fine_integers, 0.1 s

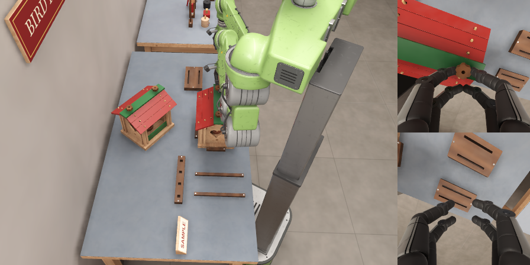R 476 -426 200, 0 0 -100, 84 -55 0, 32, tips 18 -24 146, 18 24 146, -18 24 147, -18 -24 146. L 321 -149 230, 0 0 -100, 72 -69 0, 21, tips 18 17 147, 18 -20 147, -18 -8 143, -18 6 143. Base. Camera -149 843 1254, 32 -54 -78, -85 -52 1
47580,-42644,20012,-27655,-14904,55,3217,1823,-2415,14645,1842,2403,14620,-1842,2374,14652,-1842,-2391,14626,32121,-14903,23013,-28839,-12366,33,2073,1817,1722,14665,1842,-1952,14681,-1842,-763,14288,-1842,565,14268,0,0,0

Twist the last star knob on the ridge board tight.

47589,-42625,19990,-27663,-14909,49,3242,1827,-2413,14650,1842,2393,14625,-1842,2383,14647,-1842,-2347,14597,31567,-14124,22952,-30981,-4884,30,520,1813,718,14276,1742,-424,14164,-1842,-489,14175,-1842,304,14158,-11,2,0
